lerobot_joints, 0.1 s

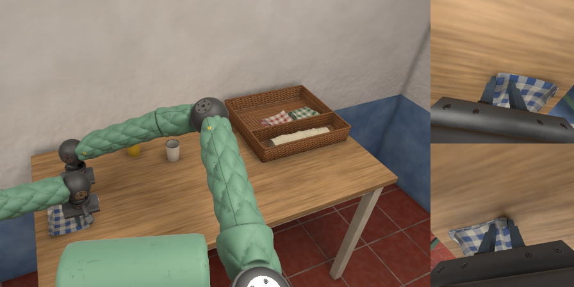R joints 106 20 -119 88 -65 67 66, 817 6 15, -12 7 -99, -14 -99 -5, 26. L joints 96 31 -104 113 81 -78 76, 708 22 15, 16 3 -99, 12 99 5, 26. Torso joints 537. Base. Camera -188 37 1019, 67 -40 -63, -48 -87 4
{"right_j1.pos": 105.9, "right_j2.pos": 20.1, "right_j3.pos": -119.4, "right_j4.pos": 88.5, "right_j5.pos": -65.5, "right_j6.pos": 67.2, "right_j7.pos": 65.7, "right_grip.pos": 24, "left_j1.pos": 96.4, "left_j2.pos": 31.2, "left_j3.pos": -104.2, "left_j4.pos": 112.8, "left_j5.pos": 80.7, "left_j6.pos": -78.0, "left_j7.pos": 75.8, "left_grip.pos": 24, "t1.pos": 537.2, "forward.pos": 0.0, "left.pos": 0.0, "turn_left.pos": 0.0}

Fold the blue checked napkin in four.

{"right_j1.pos": 105.9, "right_j2.pos": 19.5, "right_j3.pos": -119.6, "right_j4.pos": 88.0, "right_j5.pos": -65.4, "right_j6.pos": 67.7, "right_j7.pos": 66.0, "right_grip.pos": 18, "left_j1.pos": 96.4, "left_j2.pos": 31.7, "left_j3.pos": -104.3, "left_j4.pos": 113.0, "left_j5.pos": 80.6, "left_j6.pos": -78.0, "left_j7.pos": 75.5, "left_grip.pos": 18, "t1.pos": 536.8, "forward.pos": 0.0, "left.pos": 0.0, "turn_left.pos": 0.0}
